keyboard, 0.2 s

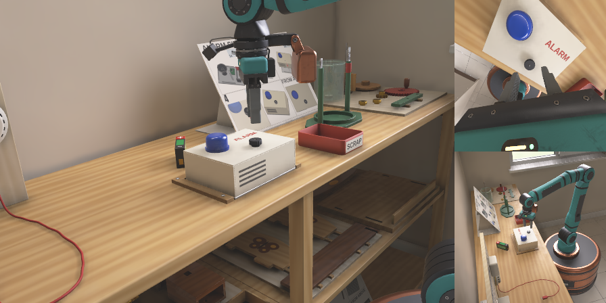R 43 214 846, 0 100 1, -6 -1 100, 44. Camera 358, -2 33 94, 100 6 0

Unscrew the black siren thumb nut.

-
